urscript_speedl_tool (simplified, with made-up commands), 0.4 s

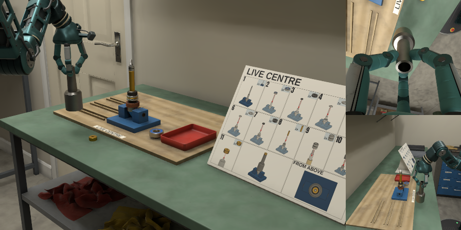R -339 344 1473, 1 100 0, -80 1 -60, 20, tips 0 -18 151, 17 10 152, -16 9 151. Camera 552, 0 32 95, 100 1 0

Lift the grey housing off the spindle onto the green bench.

speedl(in_tool([-0.017, 0.056, 0.125, -0.01, 0.00, 0.03]), a=5)
rq_move(194)
set_thumb([0.000, 0.000, 0.000])
set_index([0.000, 0.000, 0.000])
set_middle([0.000, 0.002, 0.001])
